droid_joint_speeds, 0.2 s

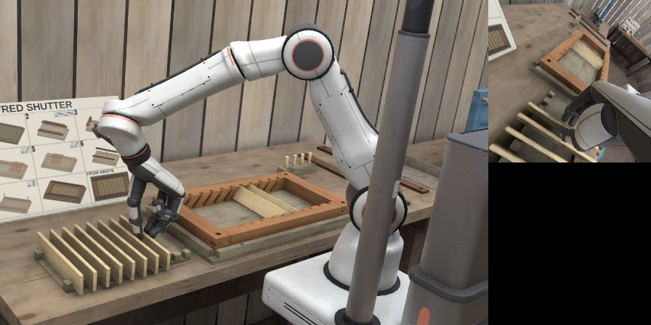R joints -46 26 97 -46 94 116, 463 313 64, 0 17 -99, -2 -99 -17, 13, tips 21 49 177, 33 84 179, 9 83 178, -14 57 94, -30 55 85. Torso joints 465. Base. Camera -679 1062 725, 70 -63 -33, -64 -76 11

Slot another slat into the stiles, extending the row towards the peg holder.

[0.02, 0.02, 0.06, 0.03, -0.11, 0.06, 0.91, 0.000, 0.000, 0.000, 0.000, 0.000, 0.000, 0.000, 0.000, 0.000, 0.000, 0.000, 0.000, 0.000, 0.000, 0.000, 0.000, 0.000, 0.000, 0.00]
